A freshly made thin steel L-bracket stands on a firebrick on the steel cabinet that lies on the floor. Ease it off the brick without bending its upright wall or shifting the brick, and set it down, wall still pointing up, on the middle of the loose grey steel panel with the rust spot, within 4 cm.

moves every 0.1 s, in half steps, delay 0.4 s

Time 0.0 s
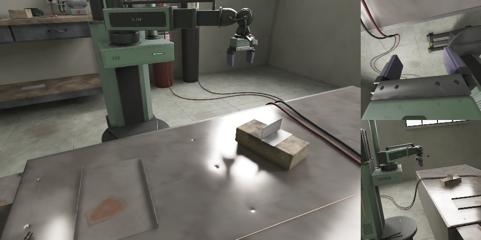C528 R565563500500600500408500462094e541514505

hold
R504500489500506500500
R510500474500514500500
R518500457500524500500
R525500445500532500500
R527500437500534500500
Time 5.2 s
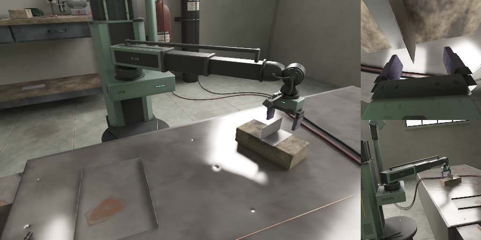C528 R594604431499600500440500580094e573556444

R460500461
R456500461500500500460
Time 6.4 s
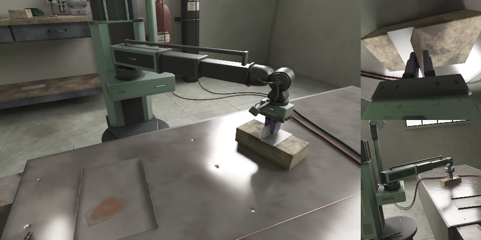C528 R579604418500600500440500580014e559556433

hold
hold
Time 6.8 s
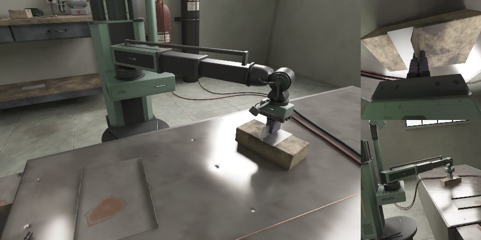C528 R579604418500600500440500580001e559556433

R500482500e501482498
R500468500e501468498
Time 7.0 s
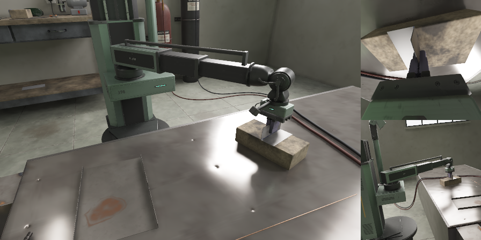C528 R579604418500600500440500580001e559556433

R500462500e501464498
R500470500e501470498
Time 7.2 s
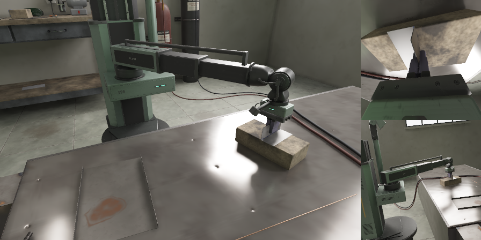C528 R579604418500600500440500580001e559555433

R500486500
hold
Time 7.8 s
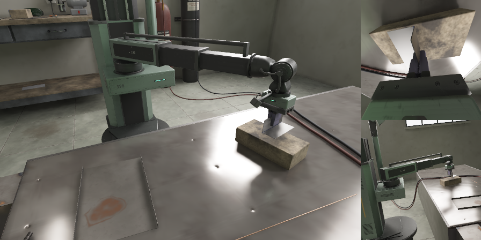C528 R579597418500600500440500580001e559548433

R446498481
R424498472
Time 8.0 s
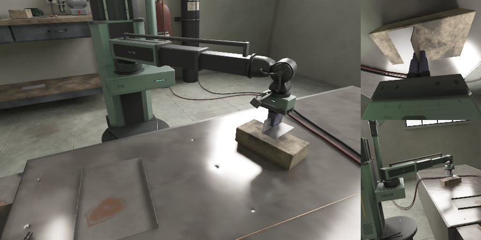C528 R579597418500600500440500580001e559548433

R411500467
R405500464
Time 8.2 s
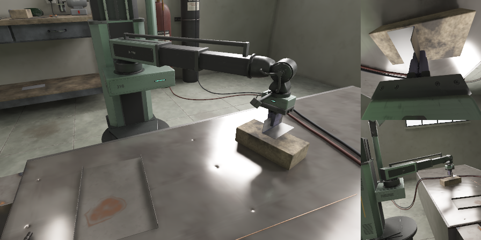C528 R577597417500600500440500580001e557548432

R404500463
R403500465
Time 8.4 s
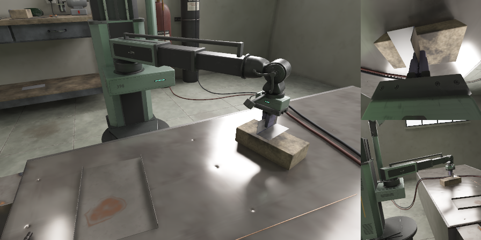C528 R568597414500600500440500580001e549548430

R404500466
R405500464
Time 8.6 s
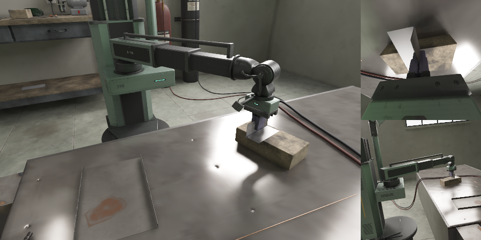C528 R558597410501600500440500580001e539548427

R404500463
R404500463
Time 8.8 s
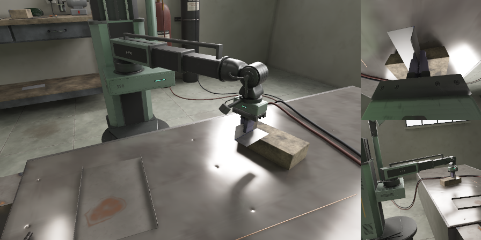C528 R547597406501600500440500580001e529548424

R405500464
R404500466
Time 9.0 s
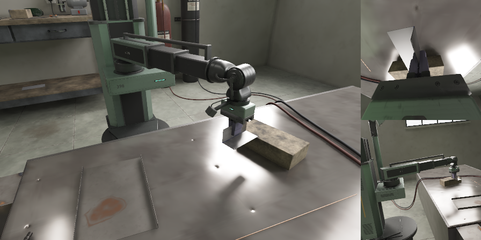C528 R536597402501600500440500580001e520548421

R404500466
R404500463
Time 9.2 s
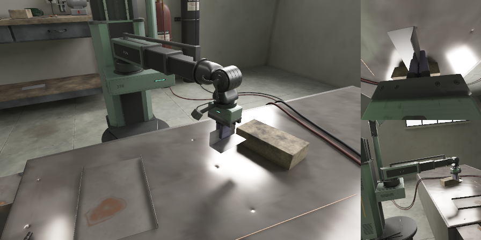C528 R525597398501600500440500580001e510548418

R404500463
R404500463
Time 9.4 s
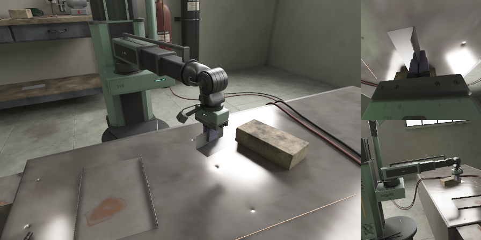C528 R515597394501600500440500580001e501548415

R405500464
R405500464
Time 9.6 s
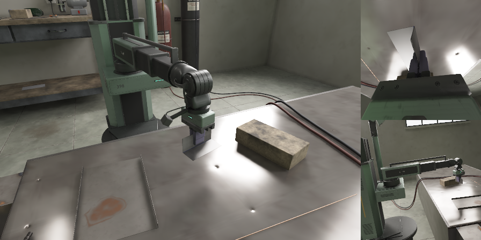C528 R504597390501600500440500580001e492548412

R405500464
R404500463
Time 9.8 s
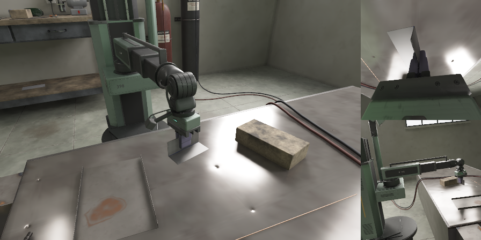C528 R493597386501600500440500580001e483548409

R403500465
R404500466
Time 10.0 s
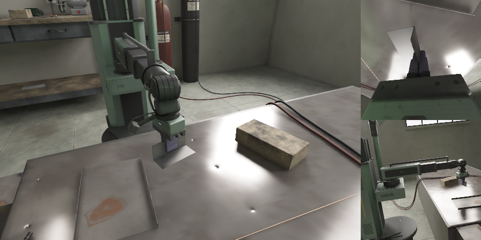C528 R482597382501600500440500580001e474548405

R407500465
R415500467
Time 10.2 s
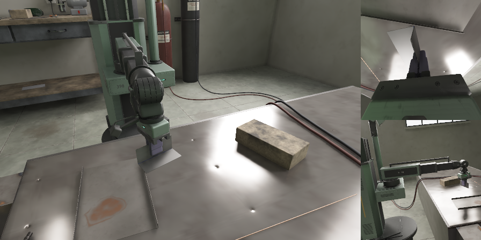C528 R471597378501600500440500580001e465548402

R426500472
R447500479
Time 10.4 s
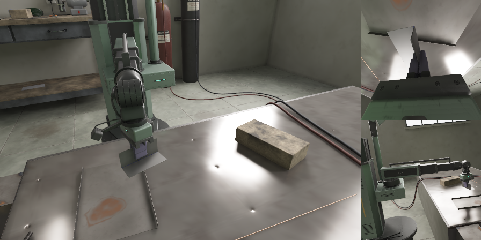C528 R461597374501600500440500580001e455548399

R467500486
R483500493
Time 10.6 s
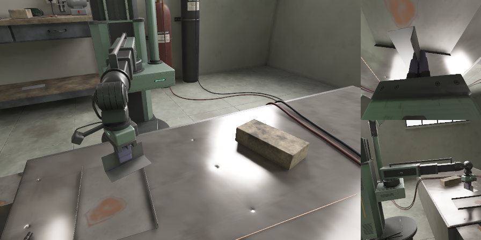C528 R451597370501600500440500580001e447548395

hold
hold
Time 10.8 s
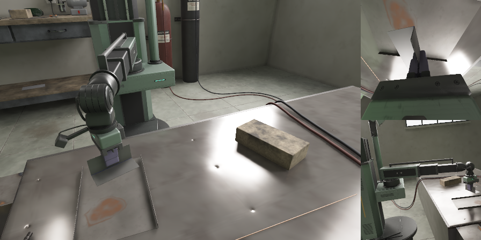C528 R444597368501600500440500580001e442548393

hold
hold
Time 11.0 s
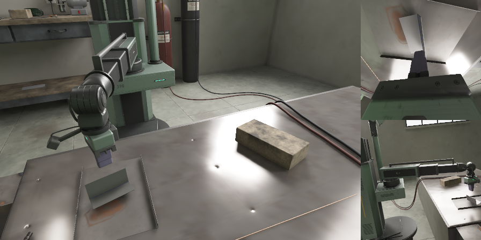C528 R442597367501600500440500580000e440548392

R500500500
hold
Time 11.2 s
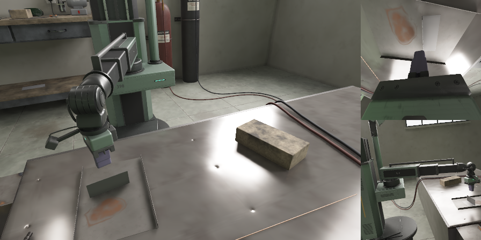C528 R442597367500600500440500580000e440548392

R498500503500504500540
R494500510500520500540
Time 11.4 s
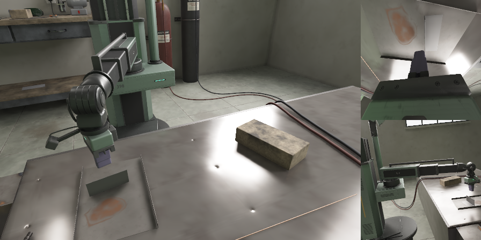C528 R442597367500600500440500580000e440548392

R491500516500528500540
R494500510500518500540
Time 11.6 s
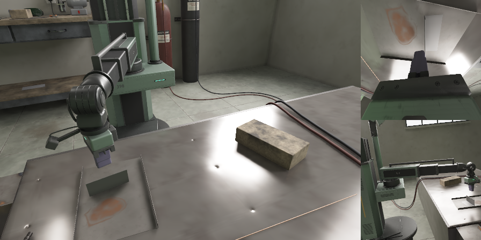C528 R442597367500600500440500580000e440548392

R498500503500506500540
R500500500500500500531
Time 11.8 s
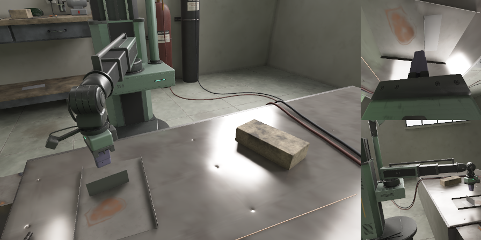C528 R442597368500600500446500584000e440548393

hold
hold
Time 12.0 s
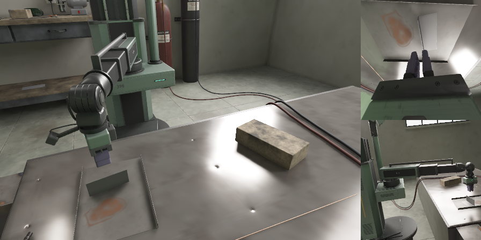C528 R441597369500600500452500588025e439548394

hold
R500502500
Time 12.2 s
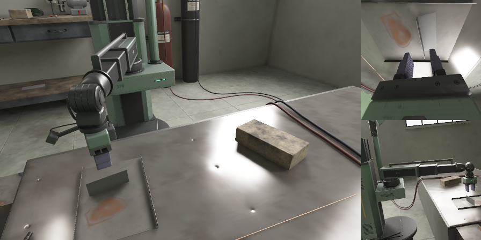C528 R441597369500600500453500588053e439548395

R500512500e500512500
R500528500e500528500
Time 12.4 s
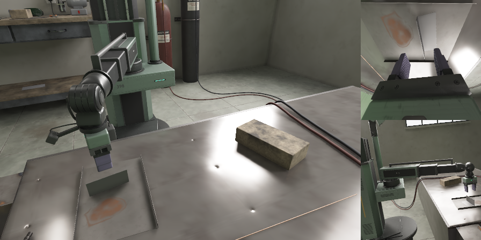C528 R441597369500600500452500588056e439548395

R500544500e500538500
R500554500e500544500
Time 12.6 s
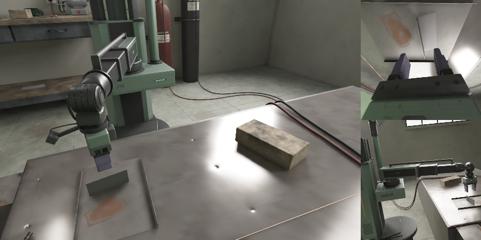C528 R441597369500600500452500588056e439548395

R500556500e500544500
R500556500e500542500
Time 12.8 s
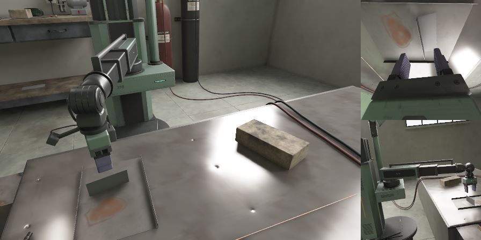C528 R441600369500600500452500588056e439551395

R500552500e500542500
R500540500e500540500
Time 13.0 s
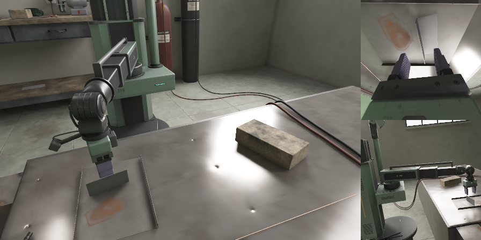C528 R441605369500600500452500588056e439556395

hold
hold
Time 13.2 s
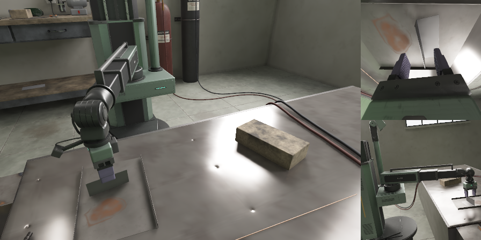C528 R441610369500600500452500588056e439561395

hold
hold
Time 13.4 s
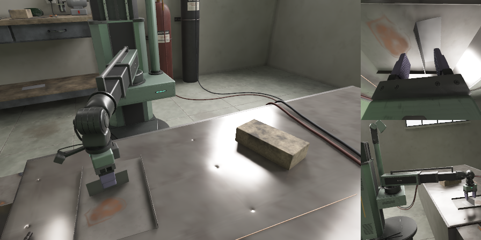C528 R441614369500600500452500588056e439566395

R500500500500500500468
R499500502
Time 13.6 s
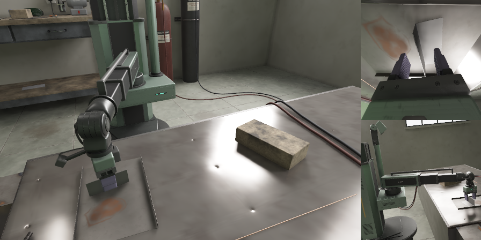C528 R441615369500600500452500588056e439566395

R499500502500498500460
R499500502500498500460
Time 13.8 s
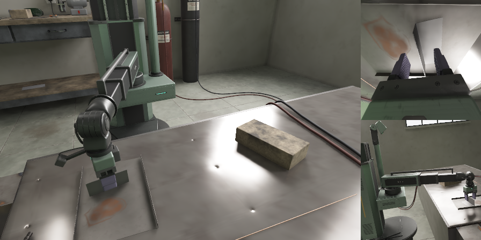C528 R441615369500600500452500588056e439566395

R500500500500498500460
R500500500500500500470
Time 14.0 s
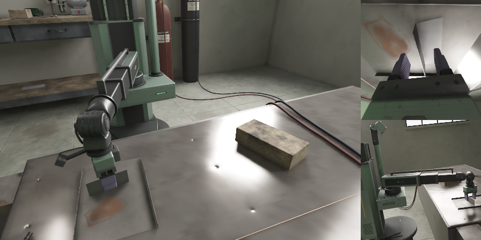C528 R441615370500600500452500588056e439566395

R500500500500500500500
hold
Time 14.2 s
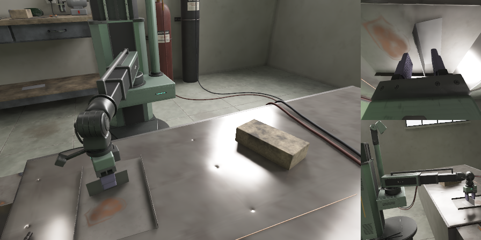C528 R441615370500600500452500588030e439566395

hold
hold
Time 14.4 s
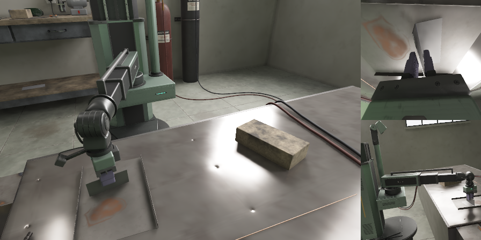C528 R441615370500600500452500587015e439566395

hold
hold
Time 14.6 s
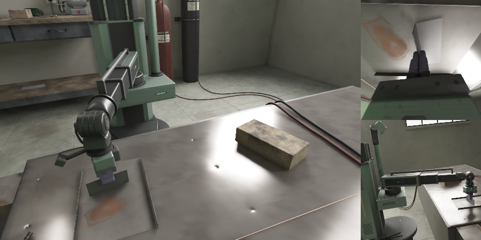C528 R441615370500600500451500587001e439566395

R500496500
R500482500e500482500
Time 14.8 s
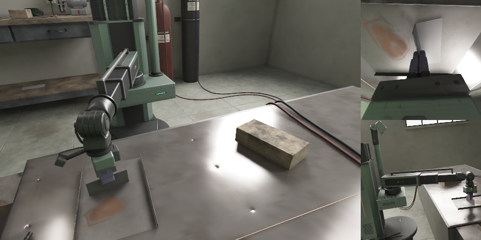C528 R441615370500600500451500587001e439566395

R500468500e500468500
R500464500e500464500
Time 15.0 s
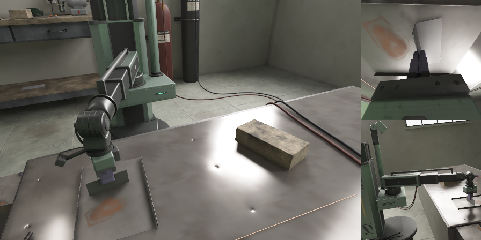C528 R441615370500600500451500587001e439566395

R500472500e500474500
hold
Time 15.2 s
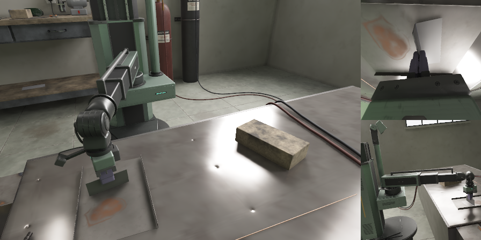C528 R441613370500600500451500587001e439564395

hold
hold
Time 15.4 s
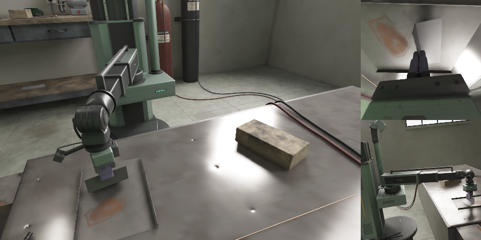C528 R441609370500600500451500587001e439560395

hold
R505500507505494503500
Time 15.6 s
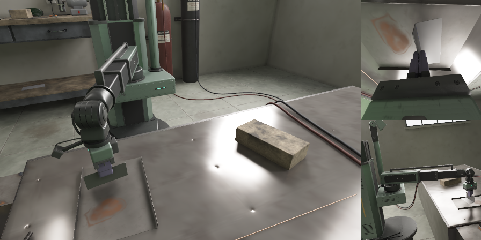C528 R441607370500600500451500587001e439559395

R510500515512486507500
R514498520516480512500
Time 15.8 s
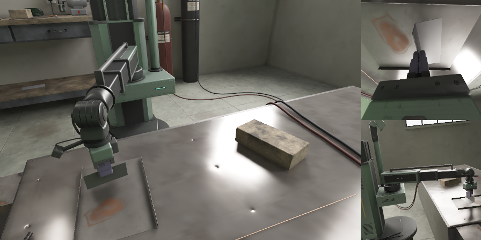C528 R441608370500600500451500587001e439559395

R512496523520476514500
R510494522520474514500
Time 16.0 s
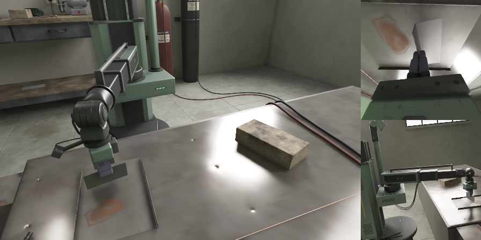C528 R441608370499600501450499586001e440559395

R511492518519472515500
R508490514518474517500
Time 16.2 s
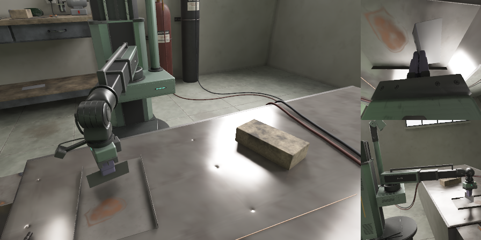C528 R443607373495600507443491582001e443559394

R505488512517474519500
R500486507517474519500
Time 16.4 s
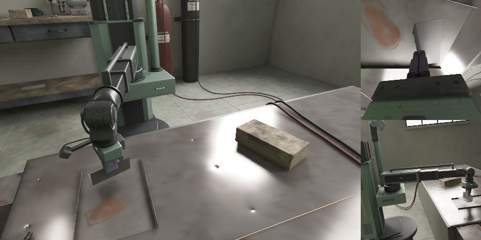C528 R444607375488598514436482575001e446559393

R501484503516474521500
R501482498513474521500
